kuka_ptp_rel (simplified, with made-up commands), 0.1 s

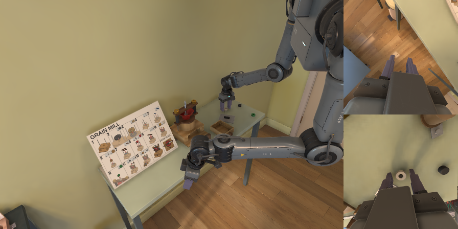R joints 1 2 40 64 -2 -66 13, 315 -479 25, 0 0 -100, -78 -62 0, 48. L joints -8 -1 3 97 3 -74 -3, 435 270 167, 26 2 -97, 6 -100 0, 34. Torso joints 705. Base. Camera 300 790 908, 25 -77 -59, -96 -25 -9

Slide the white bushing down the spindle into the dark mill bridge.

R: GRIP(16.5)
